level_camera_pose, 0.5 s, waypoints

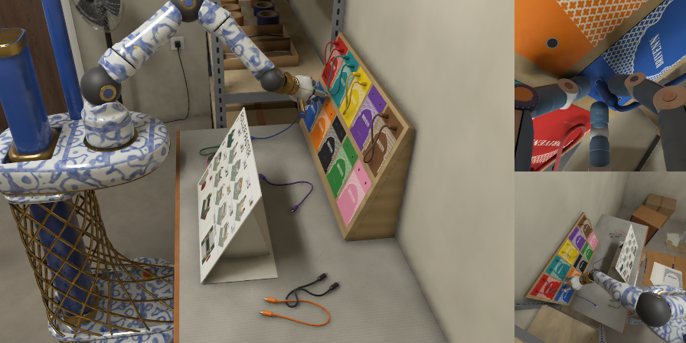R 202 788 1582, 64 49 59, -73 15 66, 20, tips 0 -18 145, 16 8 147, -16 8 148. Base. Camera 963, 0 57 82, 100 1 0
R550697645564549559427515566020t500500500i500500500m500500500 B500500500

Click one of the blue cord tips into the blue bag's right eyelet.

R548697647589539524461535585024t500497503i501501500m499501500
